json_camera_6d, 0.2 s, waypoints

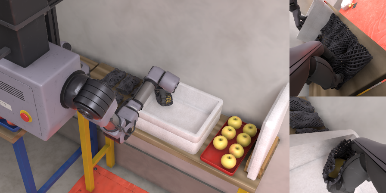R 87 8 1916, -3 72 69, 3 -69 73, 54, tips 15 12 124, 23 79 125, 5 82 126, -12 43 56, -28 40 51. L -306 -66 2020, 9 55 83, -88 -35 33, 3, tips 15 -38 123, 21 -57 124, 5 -55 124, -11 -41 62, -27 -38 56. Base. Camera 1376, 3 -73 -69
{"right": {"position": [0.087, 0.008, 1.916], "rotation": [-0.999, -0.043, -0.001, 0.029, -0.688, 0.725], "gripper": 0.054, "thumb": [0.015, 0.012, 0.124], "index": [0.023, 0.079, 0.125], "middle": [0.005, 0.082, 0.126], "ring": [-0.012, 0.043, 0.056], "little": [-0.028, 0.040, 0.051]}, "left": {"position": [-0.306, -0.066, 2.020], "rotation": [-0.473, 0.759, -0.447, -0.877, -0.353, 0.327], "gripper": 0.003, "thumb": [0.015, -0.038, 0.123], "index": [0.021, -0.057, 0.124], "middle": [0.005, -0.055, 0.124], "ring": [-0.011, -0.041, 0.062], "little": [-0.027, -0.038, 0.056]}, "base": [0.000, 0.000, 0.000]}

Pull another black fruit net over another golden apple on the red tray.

{"right": {"position": [0.087, 0.008, 1.915], "rotation": [-0.999, -0.043, -0.001, 0.029, -0.688, 0.725], "gripper": 0.050, "thumb": [0.015, 0.013, 0.125], "index": [0.023, 0.083, 0.126], "middle": [0.005, 0.084, 0.126], "ring": [-0.012, 0.041, 0.061], "little": [-0.028, 0.038, 0.055]}, "left": {"position": [-0.306, -0.066, 2.020], "rotation": [-0.473, 0.759, -0.447, -0.877, -0.353, 0.327], "gripper": 0.000, "thumb": [0.015, -0.039, 0.123], "index": [0.021, -0.056, 0.124], "middle": [0.005, -0.054, 0.123], "ring": [-0.011, -0.041, 0.061], "little": [-0.027, -0.038, 0.054]}, "base": [0.000, 0.000, 0.000]}
